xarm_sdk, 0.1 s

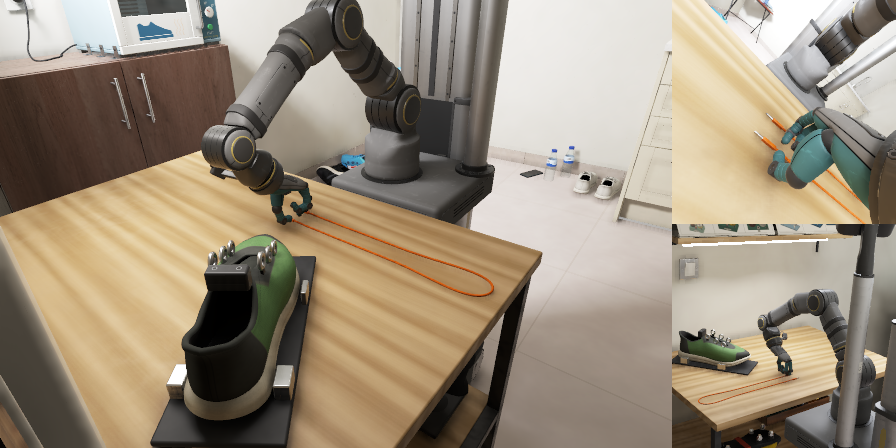R 399 7 806, -9 1 -100, -99 10 9, 5, tips 15 27 90, 15 52 91, 5 36 62. Base. Camera 893 537 1193, -66 -57 -48, -64 77 -4
arm.set_servo_cartesian([399.1, 7.2, 806.3, 175.1, 0.1, -95.7])
arm.set_gripper_position(53)
arm.move_thumb(14.7, 26.8, 90.5)
arm.move_index(15.3, 52.4, 91.4)
arm.move_middle(5.2, 36.4, 62.3)
base.move(0.0, 0.0, 0.0)

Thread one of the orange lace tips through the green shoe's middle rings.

arm.set_servo_cartesian([399.0, 7.6, 800.0, 175.1, 0.1, -95.7])
arm.set_gripper_position(49)
arm.move_thumb(14.7, 26.8, 90.0)
arm.move_index(15.3, 52.5, 91.5)
arm.move_middle(5.4, 36.5, 62.9)
base.move(0.0, 0.2, 0.0)
